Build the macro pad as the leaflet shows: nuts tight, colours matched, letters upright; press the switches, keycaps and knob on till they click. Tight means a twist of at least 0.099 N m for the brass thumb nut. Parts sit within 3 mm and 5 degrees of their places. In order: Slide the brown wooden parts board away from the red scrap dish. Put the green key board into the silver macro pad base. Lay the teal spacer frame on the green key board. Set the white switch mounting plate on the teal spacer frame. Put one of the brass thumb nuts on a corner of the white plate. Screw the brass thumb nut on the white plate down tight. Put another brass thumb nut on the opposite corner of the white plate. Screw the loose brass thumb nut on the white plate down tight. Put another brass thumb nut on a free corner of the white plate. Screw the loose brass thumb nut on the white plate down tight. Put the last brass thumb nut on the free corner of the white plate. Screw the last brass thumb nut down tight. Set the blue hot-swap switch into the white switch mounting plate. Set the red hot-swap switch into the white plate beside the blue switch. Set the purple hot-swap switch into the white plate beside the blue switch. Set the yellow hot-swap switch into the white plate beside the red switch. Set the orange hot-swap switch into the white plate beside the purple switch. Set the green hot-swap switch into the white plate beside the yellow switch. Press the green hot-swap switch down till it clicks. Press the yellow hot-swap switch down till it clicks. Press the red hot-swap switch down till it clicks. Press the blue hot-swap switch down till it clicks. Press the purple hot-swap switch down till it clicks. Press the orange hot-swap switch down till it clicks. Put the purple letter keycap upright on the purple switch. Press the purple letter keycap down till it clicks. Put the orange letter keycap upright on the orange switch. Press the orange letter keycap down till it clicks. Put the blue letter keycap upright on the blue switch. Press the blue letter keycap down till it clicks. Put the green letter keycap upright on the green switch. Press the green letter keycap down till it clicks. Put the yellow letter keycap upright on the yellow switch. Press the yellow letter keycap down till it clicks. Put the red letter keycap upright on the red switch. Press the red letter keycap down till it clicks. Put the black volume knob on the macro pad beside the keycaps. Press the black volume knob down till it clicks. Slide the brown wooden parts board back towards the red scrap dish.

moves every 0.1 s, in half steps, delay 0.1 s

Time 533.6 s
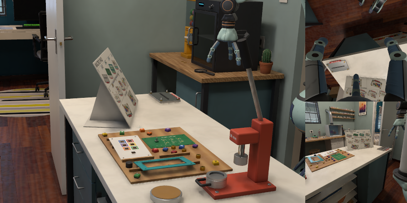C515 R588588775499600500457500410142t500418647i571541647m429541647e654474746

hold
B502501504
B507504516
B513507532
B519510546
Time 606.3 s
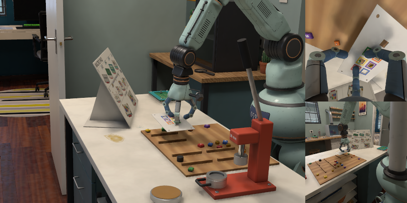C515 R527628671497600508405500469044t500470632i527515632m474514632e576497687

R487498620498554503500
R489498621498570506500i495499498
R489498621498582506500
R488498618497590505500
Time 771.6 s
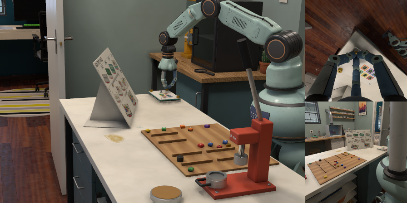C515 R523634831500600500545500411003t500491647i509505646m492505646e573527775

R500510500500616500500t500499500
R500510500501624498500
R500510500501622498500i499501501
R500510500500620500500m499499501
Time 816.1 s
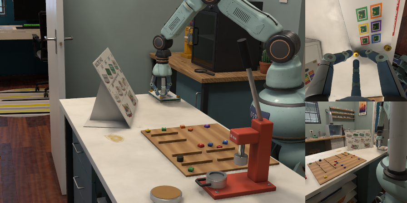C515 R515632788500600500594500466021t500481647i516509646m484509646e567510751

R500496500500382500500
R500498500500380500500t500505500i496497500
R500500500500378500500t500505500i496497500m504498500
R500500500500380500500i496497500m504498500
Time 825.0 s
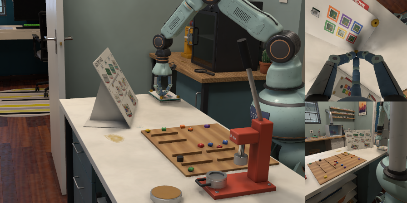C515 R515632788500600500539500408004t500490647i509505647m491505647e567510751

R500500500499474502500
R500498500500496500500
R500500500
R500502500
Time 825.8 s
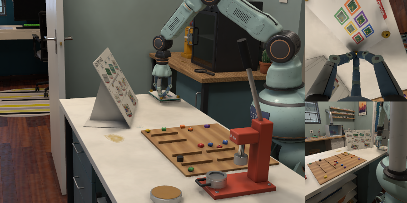C515 R515634788500600500564500423004t500490647i509505646m492505646e566511751

R500510500501618498500t500499500
R500510500501620498500m499499501
R502510501500618500500
R502510501500622500500
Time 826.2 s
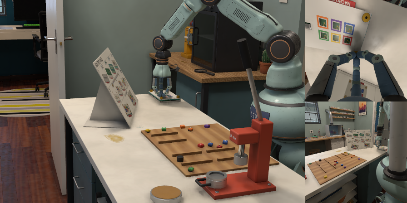C515 R515634788500600500492500400004t500490646i510504646m492505646e566511751

R502510501501624498500i498501501
R500510500501622498500m498499502
R502510501500622500500i498502501
R502510501500620500500
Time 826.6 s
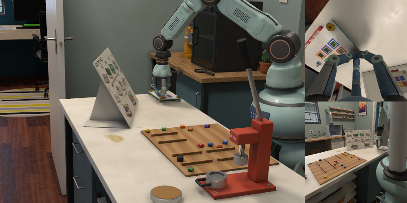C515 R515634788500600500416500446004t500490646i509504647m492505646e566511751

R502512501501622498500
R502512501499620497500
R502512501498624499500
R502512501500622500500m498500501
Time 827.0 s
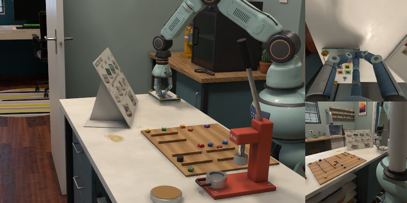C515 R515634788500600500405500530004t500490646i509504647m492505647e566511751

R503512499501620498500i498503500
R501512498500622500500t500501500
R501512498500622500500m497501501
R503510499500622500500i499503500
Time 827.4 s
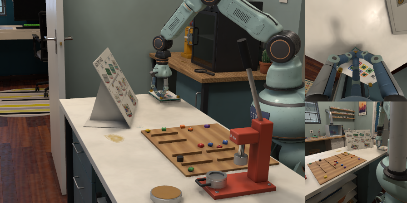C515 R515634788500600500465499594004t500490646i508504647m491504646e566511751

R503510499498622499500i499503500m498501502
R502510501498622499500i499503500
R500510500500622500500
R500510500501620498500
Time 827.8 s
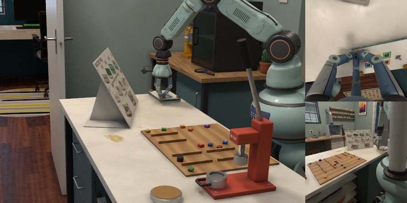C515 R515634788500600500552500586003t500490647i508506647m492505646e566511752

R500510500501624498500i500501500
R500510500500622500500
R500510500502622501500i501500500m497501502
R500510500503612499500i501499500
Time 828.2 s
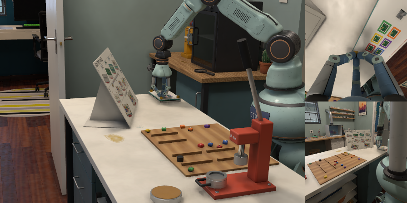C515 R515634788500600500599500513004t500490646i508507647m492505646e566511752

R500510500501574498500
R499510502500528500500t500499500i501498500m496500502
hold
Ri500498500m495500502
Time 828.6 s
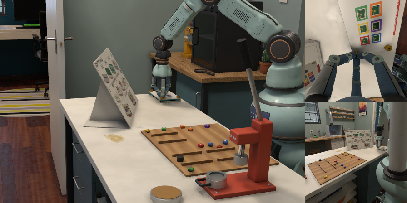C515 R515634788500600500592500460004t500490646i508507647m493505646e566511751

R499508502
R499498502t500500501
R499486502500492500500i500498500
R500486500500450500500i500499500m498500501
R501494498500406500500m502500499
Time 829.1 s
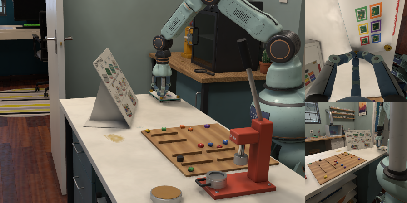C515 R515633788500600500592500462006t500490647i509505647m489505648e567510751

R500500500500386500500i500501500m503500499
R499500502500380500500
R500500500500380500500t500500499
R500500500498382499500
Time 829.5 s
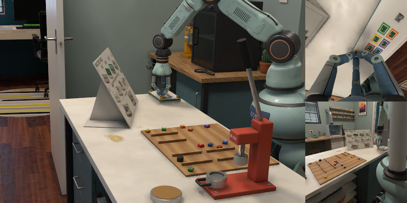C515 R515632788500600500592500539005t500490647i509505647m490505647e567510751

R500500500498380499500
R500500500497378501500
R500500500499378502500
R502500501500380500500
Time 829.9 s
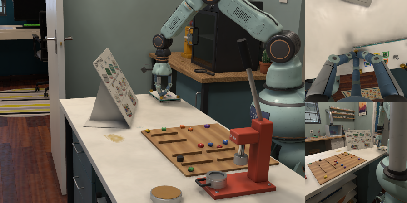C515 R515632788500600500528500596004t500490646i509505647m491505647e567510751

R500502500500382500500
R500502500498380499500
R500500500498382499500
R500500500500380500500
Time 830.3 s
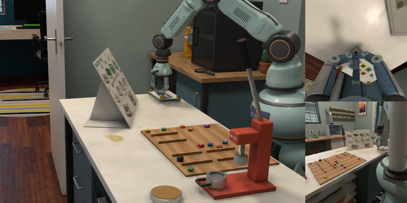C515 R515632788500600500442500581004t500490646i509505647m491505647e567510751

R500500500499378502500
R500500500498380499500
R500500500500382500500
R500502500500382500500
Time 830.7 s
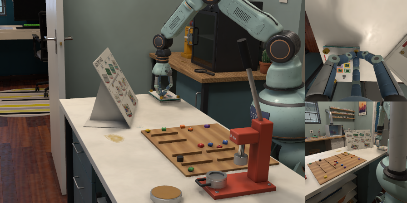C515 R515632788500600500400500504004t500490646i509505647m491505647e567510751

R500500500500382500500
R500500500498380499500
R500500500498380499500
R500502500500380500500
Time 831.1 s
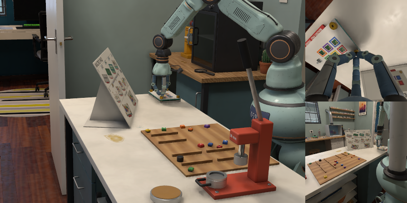C515 R515632788500600500434500425004t500490646i509505647m491505647e567510751

R500502500499380502500
R500500500500382500500
R500500500500380500500
R500500500500390500500
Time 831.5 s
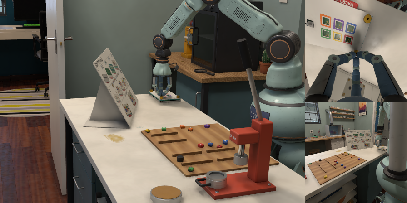C515 R515632788500600500519500402004t500490646i509505647m491505647e567510751

R500500500500430500500
R500500500500476500500
hold
hold
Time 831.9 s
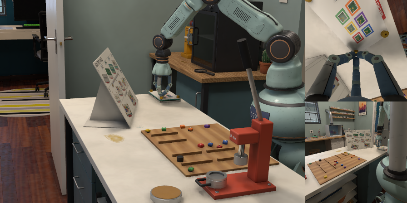C515 R515632788500600500566500425004t500490646i509505647m491505647e567510751

R500512500
R500520500500508500500
R500516500500550500500
R502510501500596500500
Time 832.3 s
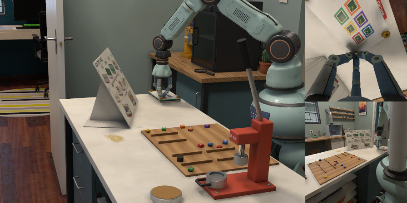C515 R515634788500600500564500423004t500490646i509505647m491506647e566511751

R500510500500616500500m500499500
R500510500500622500500
R500510500500622500500
R501510503501622498500i499502501m499499500
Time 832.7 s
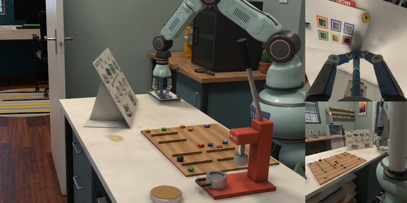C515 R515634788500600500491500400004t500490646i509504646m492506646e566511751

R501510503501622498500t500500501
R500510500500620500500i499502501m499498500
R500510500500622500500
R501510503501622498500i499503501
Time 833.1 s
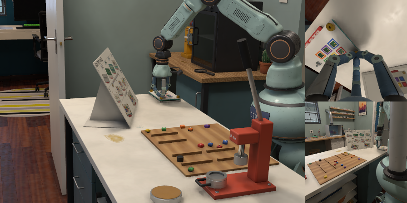C515 R515634787500600500417500445004t500490647i509504646m491506646e566511751

R502510501501620498500
R502510501500620500500
R502510501500624500500
R502510501501624498500m500498501
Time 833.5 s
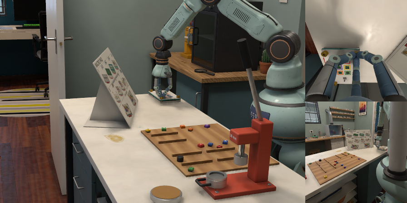C515 R515634788500600500405500530004t500490647i508504646m491506646e566511751

R502510501501620498500i499503502
R502510501500622500500
R502510501500622500500t500500499i500504501m500498500
R503512499501620498500
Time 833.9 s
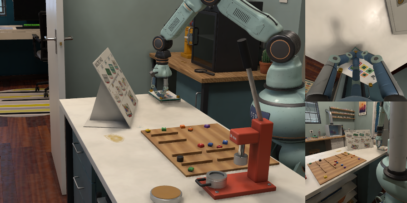C515 R515634788500600500466500594004t500490647i508504647m491505647e566511752

R503512499501620498500
R501510498500622500500m501499500
R501510498500622500500
R500510500500622500500i500504501
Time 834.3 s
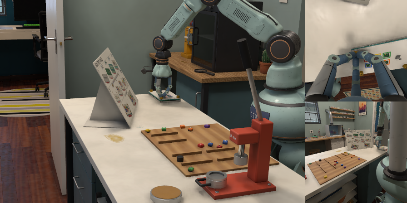C515 R515634788500600500552500586004t500490646i508504646m491505647e566511751

R500510500500622500500
R500510500500620500500
R497510501500622500500t500500501
R497510501501612498500
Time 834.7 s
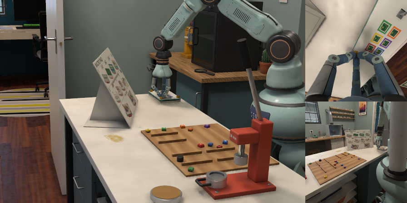C515 R515634788500600500599500513004t500490646i508508647m492505646e566511752

R499510502501572498500i501499501
R499510502500526500500i501499500m499498500
R499510502500506500500i501498500
Ri500498499m498497500
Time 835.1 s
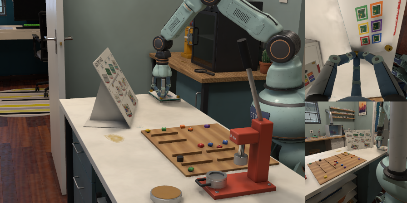C515 R515634788500600500592500460004t500491646i509508648m492506646e566511752

Ri500497500
R500508500t500498501
R500496500i500497500
R500486500500492500500i500497499m498497501
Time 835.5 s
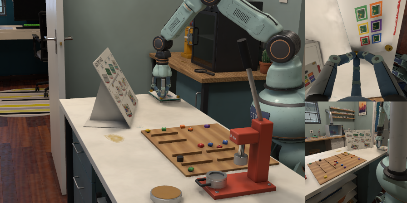C515 R515634788500600500592500460004t500491646i509507647m492506646e566511752

R499486502500450500500m500500501
R502494501500406500500i499500499m501501500
R500500500500386500500t500501500i500501500m501502500
R500500500500380500500t500501499
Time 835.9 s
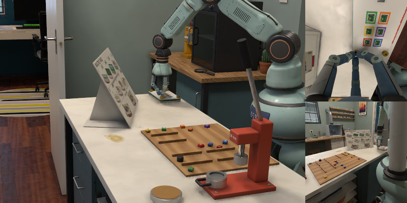C515 R515632788500600500600500494004t500489647i509504647m490504647e567510751

R500500500499382502500
R500500500499380502500
R500500500500382500500
R500500500500382500500
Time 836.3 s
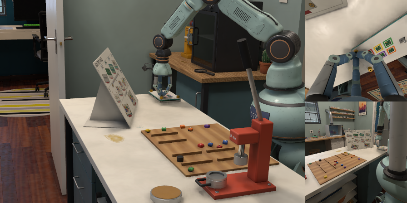C515 R515632788500600500566500575004t500490646i509505647m491505647e567510751

R500500500498382499500
R500500500498380499500
R500502500500380500500
R500502500500382500500
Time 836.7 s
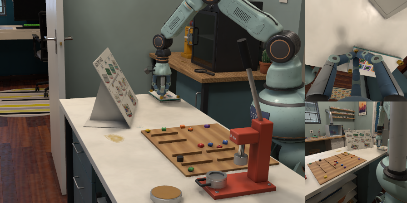C515 R515632788500600500482500598004t500490646i509505647m491505647e567510751

R500500500498380499500
R500500500498380499500
R500500500499380502500
R500500500499380502500
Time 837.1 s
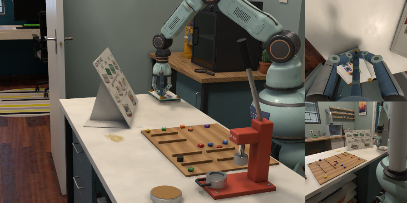C515 R515632788500600500412500548004t500490646i509505647m491505647e567510751

R502500501500380500500
R500502500500382500500
R500502500500380500500
R500500500500380500500
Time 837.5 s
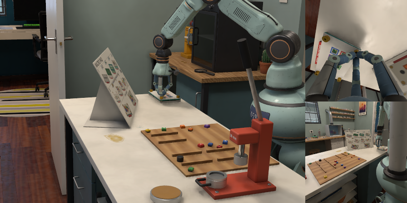C515 R515632788500600500408500461004t500490646i509505647m491505647e567510751

R500500500500380500500
R500500500500382500500
R500500500500380500500
R500500500500380500500
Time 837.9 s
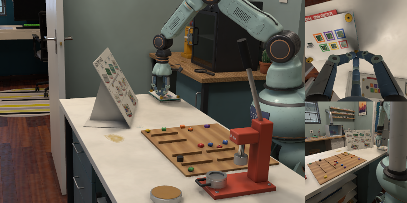C515 R515632788500600500473500404004t500490646i509505647m491505647e567510751

R500500500500378500500
R500502500500390500500
R500502500500432500500
R500500500500476500500
